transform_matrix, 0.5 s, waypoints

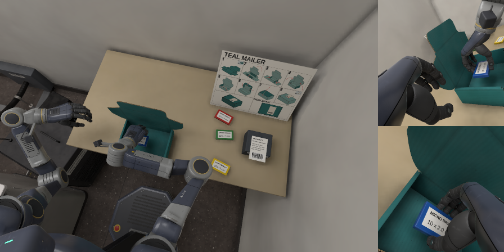R 454 38 943, 2 0 -100, 100 1 2, 47, tips 14 11 124, 21 73 125, 4 73 125, -13 73 121, -28 68 109. L 450 244 1041, 12 -51 -85, -51 71 -49, 35, tips 15 -21 124, 21 -72 125, 4 -72 125, -13 -73 122, -27 -75 109. Base. Camera 263 -257 1883, 31 7 -95, 23 -97 0
right matrix: -0.013 1.000 0.016 0.454 1.000 0.013 -0.003 0.038 -0.003 0.016 -1.000 0.943; gripper: 0.047; thumb: 0.014 0.011 0.124; index: 0.021 0.073 0.125; middle: 0.004 0.073 0.125; ring: -0.013 0.073 0.121; little: -0.028 0.068 0.109
left matrix: -0.855 -0.505 0.120 0.450 -0.490 0.708 -0.509 0.244 0.172 -0.494 -0.852 1.041; gripper: 0.035; thumb: 0.015 -0.021 0.124; index: 0.021 -0.072 0.125; middle: 0.004 -0.072 0.125; ring: -0.013 -0.073 0.122; little: -0.027 -0.075 0.109
base: 0.000 0.000 0.000

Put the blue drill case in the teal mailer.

right matrix: -0.007 1.000 0.025 0.461 1.000 0.007 -0.002 0.055 -0.002 0.025 -1.000 0.875; gripper: 0.033; thumb: 0.013 0.028 0.122; index: 0.020 0.064 0.124; middle: 0.004 0.067 0.124; ring: -0.012 0.071 0.121
left matrix: -0.855 -0.504 0.121 0.450 -0.490 0.708 -0.509 0.243 0.170 -0.494 -0.852 1.042; gripper: 0.036; thumb: 0.015 -0.022 0.124; middle: 0.004 -0.071 0.124; ring: -0.013 -0.072 0.122; little: -0.027 -0.074 0.109
